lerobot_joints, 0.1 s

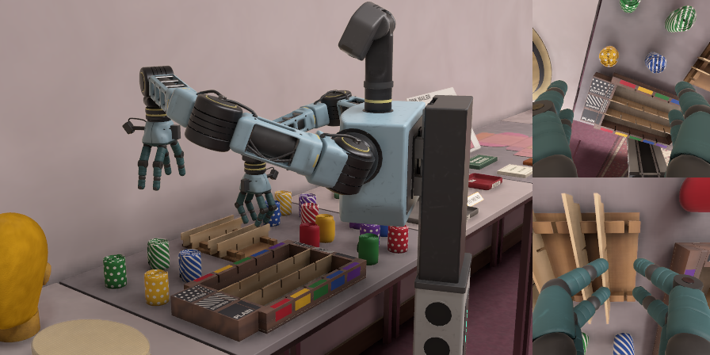R joints 92 55 -103 116 -94 79 82, 423 -198 913, 0 1 -100, -93 36 0, 26, tips 19 -21 131, 19 21 131, -19 21 131, -19 -21 131. L joints 115 33 -99 81 -70 97 -42, 521 155 1117, 0 0 -100, 0 -100 0, 112, tips 19 66 131, 19 -66 131, -19 -66 131, -19 66 131. Torso joints 703. Base. Camera -239 1597 1536, 32 -91 -25, -94 -33 -2
{"right_j1.pos": 92.1, "right_j2.pos": 55.2, "right_j3.pos": -102.7, "right_j4.pos": 115.8, "right_j5.pos": -93.9, "right_j6.pos": 79.2, "right_j7.pos": 82.0, "right_grip.pos": 23, "right_thumb_x.pos": 18.8, "right_thumb_y.pos": -21.2, "right_thumb_z.pos": 130.8, "right_index_x.pos": 18.6, "right_index_y.pos": 21.0, "right_index_z.pos": 131.1, "right_middle_x.pos": -18.6, "right_middle_y.pos": 21.2, "right_middle_z.pos": 130.7, "right_ring_x.pos": -18.6, "right_ring_y.pos": -21.2, "right_ring_z.pos": 130.5, "left_j1.pos": 114.7, "left_j2.pos": 32.5, "left_j3.pos": -99.4, "left_j4.pos": 80.6, "left_j5.pos": -70.2, "left_j6.pos": 97.3, "left_j7.pos": -42.3, "left_grip.pos": 100, "left_thumb_x.pos": 18.6, "left_thumb_y.pos": 66.1, "left_thumb_z.pos": 131.0, "left_index_x.pos": 18.6, "left_index_y.pos": -66.1, "left_index_z.pos": 131.0, "left_middle_x.pos": -18.6, "left_middle_y.pos": -66.1, "left_middle_z.pos": 131.0, "left_ring_x.pos": -18.6, "left_ring_y.pos": 66.1, "left_ring_z.pos": 131.0, "t1.pos": 703.3, "forward.pos": 0.0, "left.pos": 0.0, "turn_left.pos": 0.0}

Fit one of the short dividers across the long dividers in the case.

{"right_j1.pos": 92.9, "right_j2.pos": 58.5, "right_j3.pos": -103.0, "right_j4.pos": 112.4, "right_j5.pos": -92.8, "right_j6.pos": 79.8, "right_j7.pos": 75.7, "right_grip.pos": 23, "right_thumb_x.pos": 18.8, "right_thumb_y.pos": -21.4, "right_thumb_z.pos": 130.8, "right_index_x.pos": 18.6, "right_index_y.pos": 20.9, "right_index_z.pos": 131.1, "right_middle_x.pos": -18.6, "right_middle_y.pos": 21.3, "right_middle_z.pos": 130.8, "right_ring_x.pos": -18.6, "right_ring_y.pos": -21.3, "right_ring_z.pos": 130.5, "left_j1.pos": 114.8, "left_j2.pos": 32.5, "left_j3.pos": -99.4, "left_j4.pos": 80.5, "left_j5.pos": -70.2, "left_j6.pos": 97.5, "left_j7.pos": -42.4, "left_grip.pos": 100, "left_thumb_x.pos": 18.6, "left_thumb_y.pos": 66.1, "left_thumb_z.pos": 131.0, "left_index_x.pos": 18.6, "left_index_y.pos": -66.1, "left_index_z.pos": 131.0, "left_middle_x.pos": -18.6, "left_middle_y.pos": -66.1, "left_middle_z.pos": 131.0, "left_ring_x.pos": -18.6, "left_ring_y.pos": 66.1, "left_ring_z.pos": 131.0, "t1.pos": 701.8, "forward.pos": 0.2, "left.pos": 0.0, "turn_left.pos": 0.0}
